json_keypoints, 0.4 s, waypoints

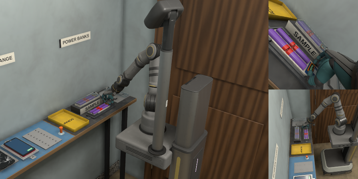R 450 -96 27, 2 -1 -100, 100 0 2, 14, tips 14 21 91, 14 57 92, 6 37 55. Base. Camera -626 1266 953, 49 -76 -43, -83 -56 5
{"arm": {"points": [447.9, -95.4, 146.6, 433.1, -96.0, 26.3, 466.8, -96.1, 26.9], "thumb": [14.2, 20.6, 90.9], "index": [14.2, 56.6, 92.0], "middle": [5.6, 37.4, 54.6]}, "base": [0.0, 0.0, 0.000]}

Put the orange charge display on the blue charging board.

{"arm": {"points": [448.0, -95.4, 146.4, 430.0, -96.0, 26.1, 470.2, -96.1, 26.8], "thumb": [13.1, 15.8, 90.9], "index": [13.3, 62.4, 92.0], "middle": [5.6, 36.4, 57.6]}, "base": [-0.1, 0.1, 0.000]}
